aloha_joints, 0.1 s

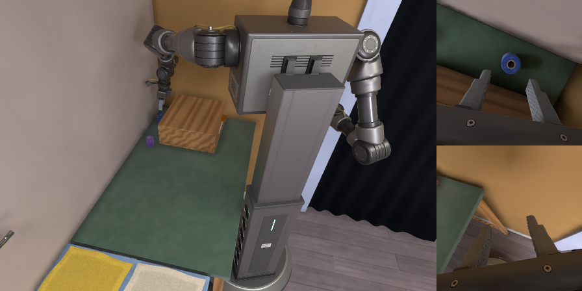R joints -33 14 -3 133 -13 -54 16, 341 -248 188, 68 13 -72, 20 -98 2, 50. L joints 77 30 -130 54 -48 6 -158, 586 452 118, 4 17 -98, 98 -20 0, 52. Torso joints 941. Base. Camera -757 387 969, 74 -16 -65, -16 -99 6
[1.343, 0.524, -2.269, 0.947, -0.840, 0.098, -2.754, 0.47, -0.569, 0.245, -0.051, 2.328, -0.230, -0.945, 0.281, 0.45, 0.941, 0.000, 0.000, 0.000]

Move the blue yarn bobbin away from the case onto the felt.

[1.304, 0.499, -2.279, 0.864, -0.810, 0.132, -2.777, 0.47, -0.570, 0.245, -0.051, 2.328, -0.230, -0.944, 0.281, 0.45, 0.941, 0.000, 0.000, 0.000]
